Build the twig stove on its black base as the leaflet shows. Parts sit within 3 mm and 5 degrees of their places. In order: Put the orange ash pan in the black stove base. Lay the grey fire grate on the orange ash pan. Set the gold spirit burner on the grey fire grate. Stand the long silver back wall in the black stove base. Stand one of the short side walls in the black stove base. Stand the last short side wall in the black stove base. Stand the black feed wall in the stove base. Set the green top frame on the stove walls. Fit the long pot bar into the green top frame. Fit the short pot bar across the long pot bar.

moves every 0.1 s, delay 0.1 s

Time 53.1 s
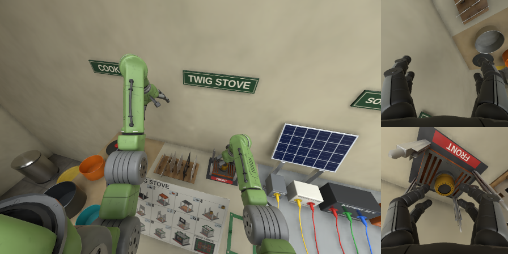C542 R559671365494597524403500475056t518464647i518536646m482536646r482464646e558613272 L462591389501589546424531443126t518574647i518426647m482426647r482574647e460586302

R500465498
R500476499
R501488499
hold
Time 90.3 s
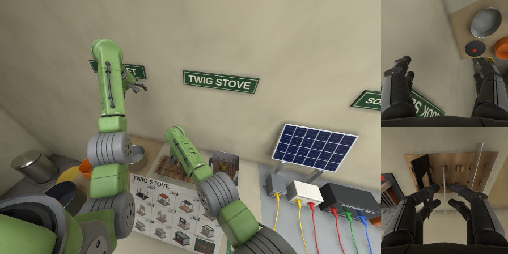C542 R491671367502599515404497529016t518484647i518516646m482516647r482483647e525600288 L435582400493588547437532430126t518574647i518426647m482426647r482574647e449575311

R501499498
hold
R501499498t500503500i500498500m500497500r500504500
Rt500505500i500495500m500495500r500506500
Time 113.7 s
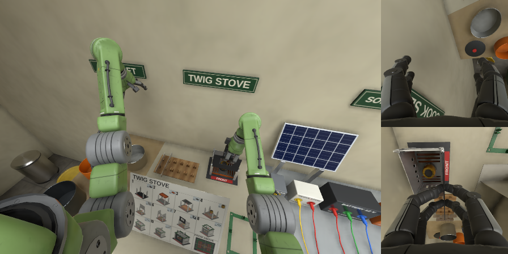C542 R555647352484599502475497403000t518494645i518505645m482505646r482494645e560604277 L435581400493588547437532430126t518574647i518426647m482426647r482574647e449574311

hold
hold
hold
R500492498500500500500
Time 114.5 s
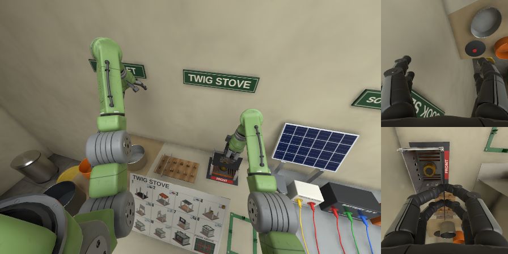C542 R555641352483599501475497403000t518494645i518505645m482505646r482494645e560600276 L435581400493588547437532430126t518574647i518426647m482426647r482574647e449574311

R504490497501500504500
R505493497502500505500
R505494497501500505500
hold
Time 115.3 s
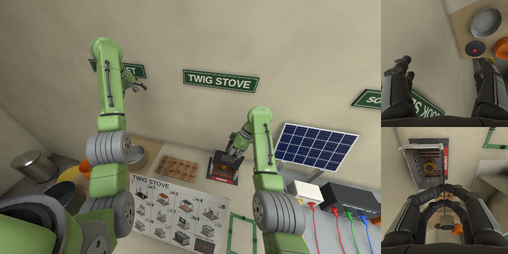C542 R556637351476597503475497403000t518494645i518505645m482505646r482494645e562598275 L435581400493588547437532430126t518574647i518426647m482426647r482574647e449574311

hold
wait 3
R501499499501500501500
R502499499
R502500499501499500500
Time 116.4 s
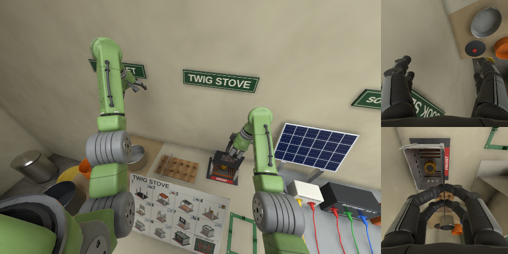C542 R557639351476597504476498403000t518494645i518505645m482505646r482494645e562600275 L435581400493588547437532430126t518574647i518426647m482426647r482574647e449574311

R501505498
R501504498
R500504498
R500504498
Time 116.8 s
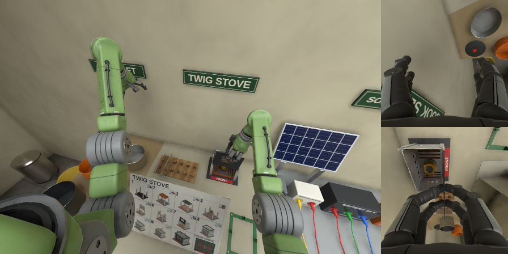C542 R557641351476597504476498403000t518494645i518505645m482505646r482494645e562601275 L435581400493588547437532430126t518574647i518426647m482426647r482574647e449574311

R500504498
R501503499
R501502499
R502501498500500499500
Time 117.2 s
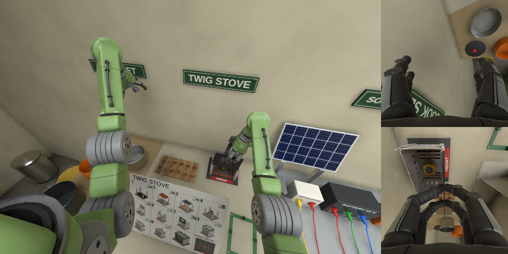C542 R557643351476597504476498403000t518494645i518505645m482505646r482494645e562603275 L435581400493588547437532430126t518574647i518426647m482426647r482574647e449574311

hold
R500500498499500498500
R498501499499500497500
R497502500499500497500
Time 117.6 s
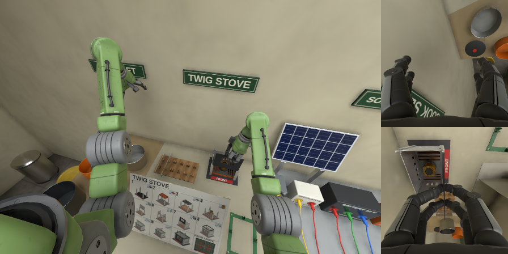C542 R557644351478598503476497403000t518494645i518505645m482505646r482494645e562603275 L435581400493588547437532430126t518574647i518426647m482426647r482574647e449574311

R498502500500500497500
R498502499500500497500
R497503499500500497500
R498504499
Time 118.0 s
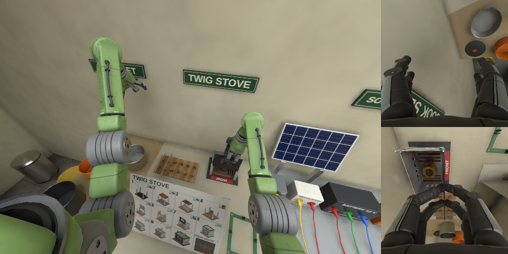C542 R556646352482598502476498403000t518494645i518505645m482505646r482494645e561603275 L435581400493588547437532430126t518574647i518426647m482426647r482574647e449574311

R499505499
R499505498
R499505498
R498506498499500500500
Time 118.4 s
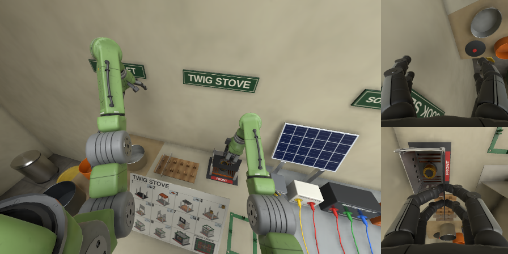C542 R555647352484599502476498403000t518494645i518505645m482505646r482494645e560605276 L435581400493588547437532430126t518574647i518426647m482426647r482574647e449574311

R499498499
R499498499500500500500
hold
hold
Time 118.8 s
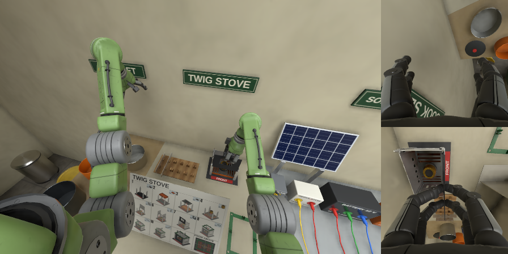C542 R555647352484599502476498403000t518494645i518505645m482505646r482494645e560604276 L435581400493588547437532430126t518574647i518426647m482426647r482574647e449574311

hold
hold
R499492499499500500500
R499485499
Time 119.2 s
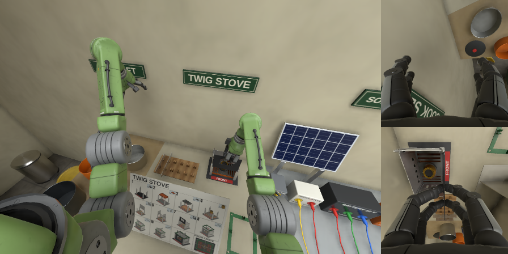C542 R555646352484599501476497403000t518494645i518506645m482505646r482494645e560604276 L435581400493588547437532430126t518574647i518426647m482426647r482574647e449574311

R500481499
R501483498
R503485498501500502500
R504489497501500505500
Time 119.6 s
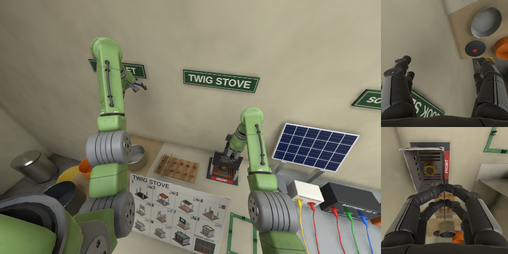C542 R555640352484599501476497403000t518494645i518506645m482505646r482494645e560600276 L435581400493588547437532430126t518574647i518426647m482426647r482574647e449574310

R505492497501500506500
R505495497501500506500
hold
hold
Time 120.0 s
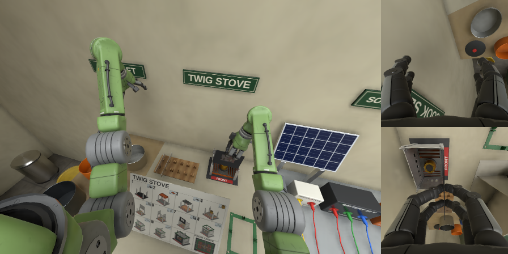C542 R557638351476597503476497403000t518494645i518506645m482505646r482494645e562598276 L435581400493588547437532430126t518574647i518426647m482426647r482574647e449574311

hold
hold
R500498498
hold
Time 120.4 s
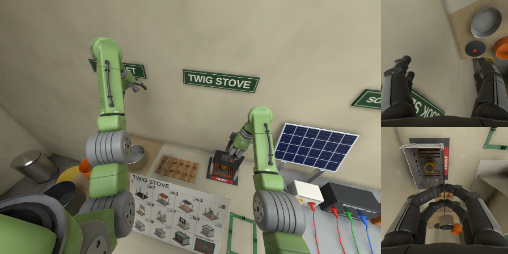C542 R557637351476597503476497403000t518494645i518506645m482505646r482494645e562598275 L435581400493588547437532430126t518574647i518426647m482426647r482574647e449574311

hold
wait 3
R501499499
R501500499501500500500
R501502499
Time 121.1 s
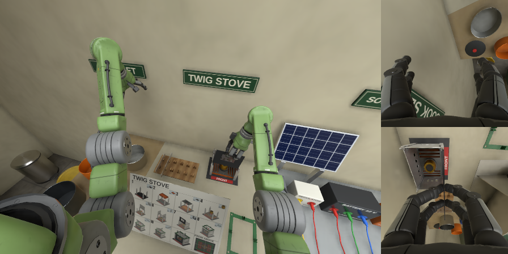C542 R557638351476597503476497403000t518494645i518506645m482505646r482494645e562598275 L435581400493588547437532430126t518574647i518426647m482426647r482574647e449574311

R501504498
R501504498
R501504498
R500504499
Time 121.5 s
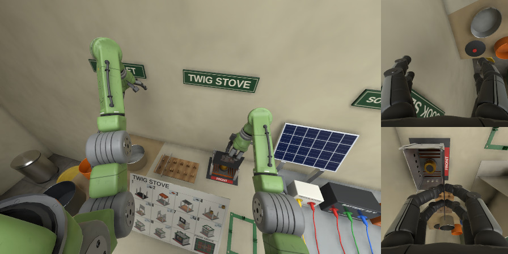C542 R557640351476597504476498403000t518494645i518506645m482505646r482494645e562600275 L435581400493588547437532430126t518574647i518426647m482426647r482574647e449574311

R500505499
R500504499
R501504498
R501504498
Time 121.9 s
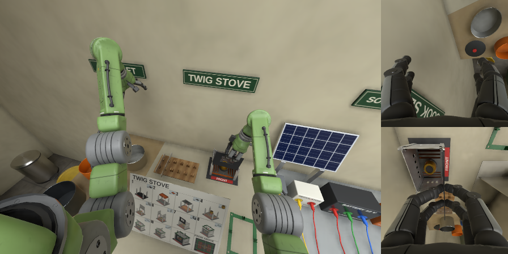C542 R557642352476597503476498403000t518494645i518506645m482505646r482494645e562602275 L435581400493588547437532430126t518574647i518426647m482426647r482574647e449574311

R501504498
R501502498500500499500
R501501498
R501500498500500498500
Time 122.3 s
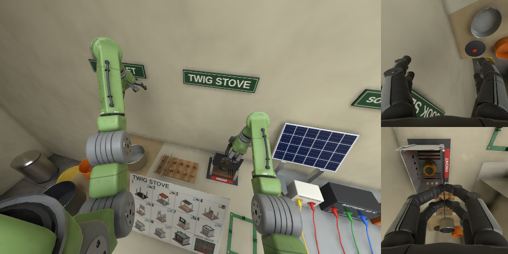C542 R557644351477597503476498403000t518494645i518506645m482505646r482494645e562602275 L435581400493588547437532430126t518574647i518426647m482426647r482574647e449574311

R500500499499500498500
R498501499499500497500
R498502499
R498502499500500497500
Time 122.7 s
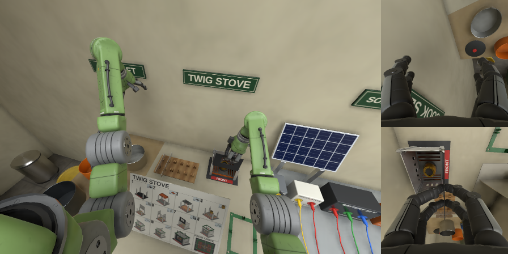C542 R557644351480598502476497403000t518494645i518506645m482505646r482494645e561602275 L435581400493588547437532430126t518574647i518426647m482426647r482574647e449574311

R497502499499500497500
R497503499499500497500
R498504499
R499505499
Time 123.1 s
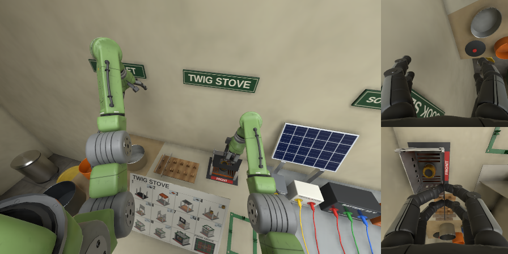C542 R555646352484599501476497403000t518494645i518506645m482505646r482494645e560603276 L435581400493588547437532430126t518574647i518426647m482426647r482574647e449574311

R499505499
R499506498
R500498498500500500500t501525484i500466476m500466476r500534476
hold
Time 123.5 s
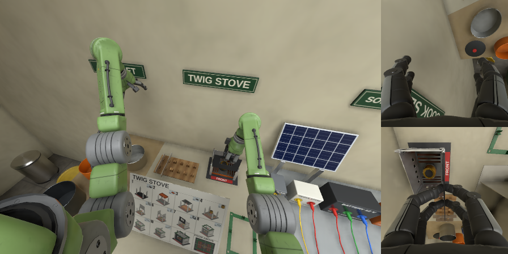C542 R555647352484599502476498403000t518494645i518505645m482505646r482494645e559604277 L435581400493588547437532430126t518574647i518426647m482426647r482574647e449574311

hold
hold
R500499498
hold
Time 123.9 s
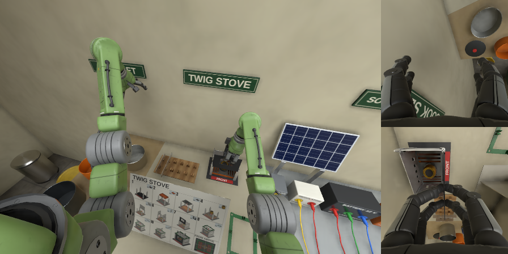C542 R555647352484599501476497403000t519494645i518506646m482505646r482494645e560603276 L435582400493588547437532430126t518574647i518426647m482426647r482574647e449574310

R500497498
R500490498
R500484499
R501481499
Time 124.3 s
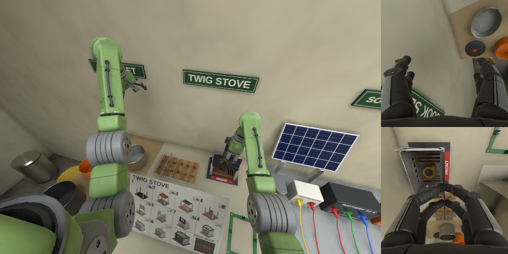C542 R555644352484599501476497403000t519494645i518506646m482505646r482494645e560603276 L435581400493588547437532430126t518574647i518426647m482426647r482574647e449574311

R501483498500500501500
R503487497501500503500
R505491497502501505500
R506494497502501506500
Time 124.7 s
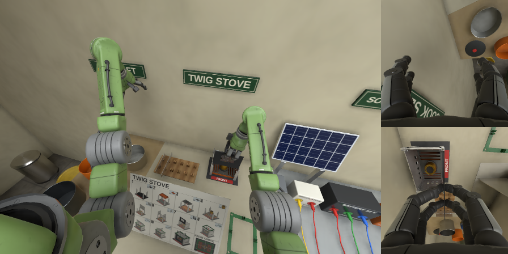C542 R556639351482598502476498403000t519494645i518506646m482505646r482494645e560599276 L435581400493588547437532430126t518574647i518426647m482426647r482574647e449574311

R504495497501500505500
hold
hold
hold
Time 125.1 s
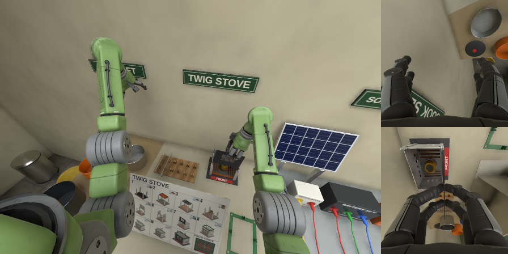C542 R556637351476597504476498403000t519494645i518506646m482505646r482494645e562598275 L435581400493588547437532430126t518574647i518426647m482426647r482574647e449574311

hold
hold
hold
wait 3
R502499498501500500500
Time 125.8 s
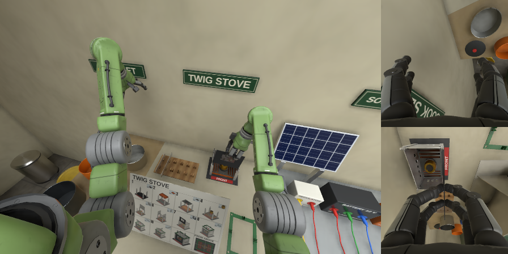C542 R557637351476597503476498403000t519494645i518506646m482505646r482494645e562598275 L435581400493588547437532430126t518574647i518426647m482426647r482574647e449574311

R503498498502501500500
R503499498503501500500
R502501499
R501503498
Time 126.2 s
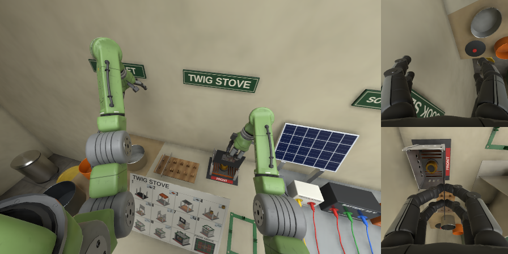C542 R557638351477597506475500403000t519494645i518506646m482505646r482494645e562600274 L435581400493588547437532430126t518574647i518426647m482426647r482574647e449574311

R501503499
R501505499
R500505499
R500504498
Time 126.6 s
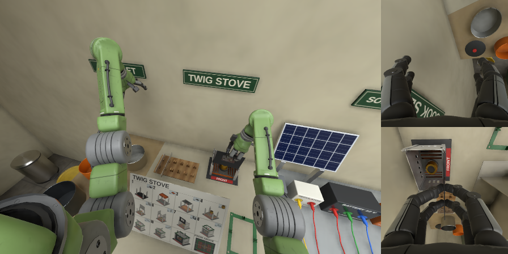C542 R558640351477597506475500403000t519494645i518506646m482505646r482494645e562601274 L435581400493588547437532430126t518574647i518426647m482426647r482574647e449574311

R500504498
R500504498
R500504498
R501504498
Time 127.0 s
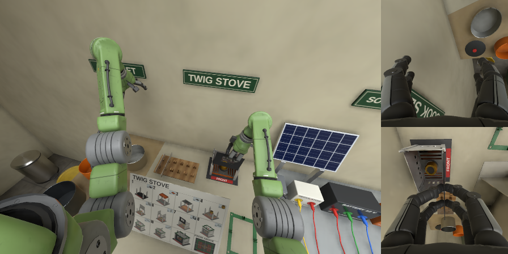C542 R557642351477597506475500403000t519494645i518506646m482505646r482494645e562603273 L435581400493588547437532430126t518574647i518426647m482426647r482574647e449574311

hold
R502501499500500499500
R501500499500500498500
R500501498499500498500
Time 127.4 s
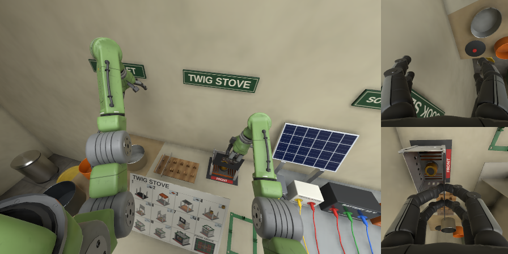C542 R558643351478597506475501403000t519494645i518506646m482505646r482494645e562604273 L435581400493588547437532430126t518574647i518426647m482426647r482574647e449574311

R499501498499500497500
R499502499499500497500
R499502499500500497500
R498503499500500497500
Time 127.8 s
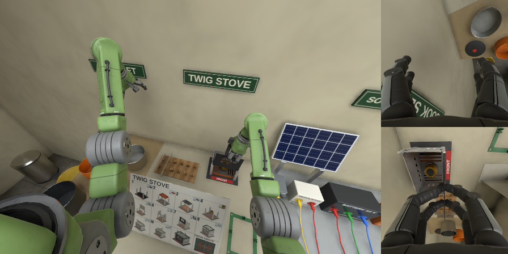C542 R557645351481598505475500403000t519494645i518506646m482505646r482494645e561604274 L435581400493588547437532430126t518574647i518426647m482426647r482574647e449574311

R498503499499500497500
R498503499499500497500t499525483i501466476m501466476r501534476
R499504499
R500505499
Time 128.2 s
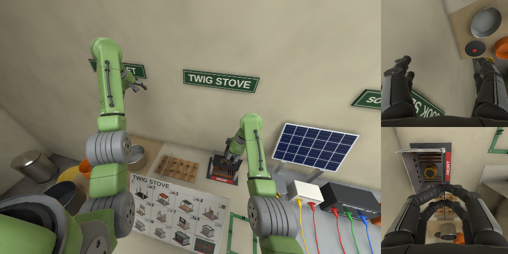C542 R556646352485599504475500403000t518494645i518506646m482505646r482494645e560604274 L435581400493588547437532430126t518574647i518426647m482426647r482574647e449574311

R500505499
R500504498
hold
hold
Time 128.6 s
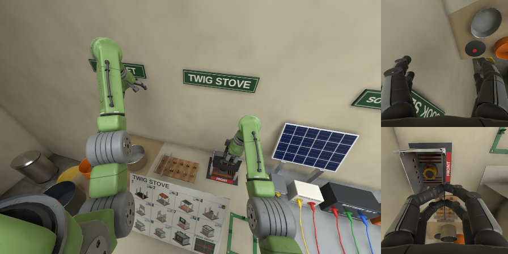C542 R556649352485599504475500403000t518494645i518506646m482505646r482494645e560606274 L435581400493588547437532430126t518574647i518426647m482426647r482574647e449574311

hold
R501508499
R501518499
R501524499
